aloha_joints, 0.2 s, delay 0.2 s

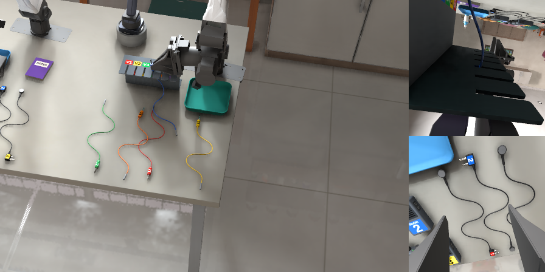R joints 0 26 72 83 89 -2, 399 -297 127, -1 2 -100, -3 100 2, 75. L joints -6 -21 141 58 9 -90, 246 156 136, 10 -98 -16, 99 10 2, 9. Camera 1633 581 1553, -63 -12 -77, -25 97 6
[-0.097, -0.368, 2.463, 1.019, 0.161, -1.563, 0.11, 0.004, 0.447, 1.252, 1.451, 1.554, -0.031, 1.00]

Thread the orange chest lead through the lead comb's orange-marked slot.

[-0.097, -0.366, 2.463, 1.021, 0.163, -1.565, 0.31, 0.004, 0.447, 1.252, 1.451, 1.554, -0.031, 1.00]
